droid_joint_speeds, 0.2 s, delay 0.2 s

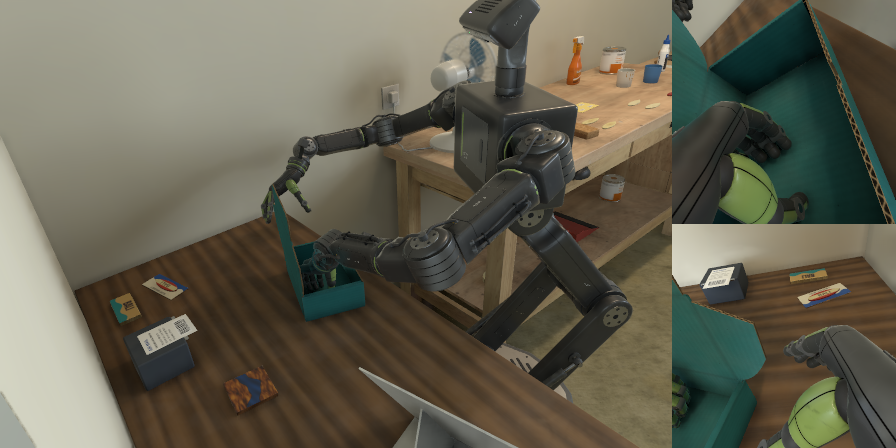R joints 49 50 -48 82 98 -48 16, 568 -197 138, -12 70 -71, 99 16 -1, 96, tips 15 -12 123, 21 104 125, 4 106 126, -12 107 121, -28 105 102. L joints 72 31 -96 86 85 -37 -15, 496 32 17, 0 -1 -100, -38 92 -1, 45, tips 15 -18 123, 21 -79 125, 4 -77 125, -12 -80 122, -27 -82 110. Torso joints 409. Base. Camera 520 1039 778, -6 -87 -49, -99 12 -10

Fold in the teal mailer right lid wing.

[-0.18, 0.28, -0.02, 0.53, -0.16, 0.17, 0.34, 0.00, 0.000, 0.000, 0.000, 0.000, 0.000, 0.000, 0.000, 0.000, 0.000, 0.000, 0.000, 0.000, 0.000, 0.000, 0.000, 0.00, 0.00, 0.00, 0.00, -0.01, 0.00, 0.01, 0.48, 0.000, 0.000, 0.000, 0.000, 0.000, 0.000, 0.000, 0.000, 0.000, 0.000, 0.000, 0.000, 0.000, 0.000, 0.000, 0.000, 0.000, 0.000, 0.00]
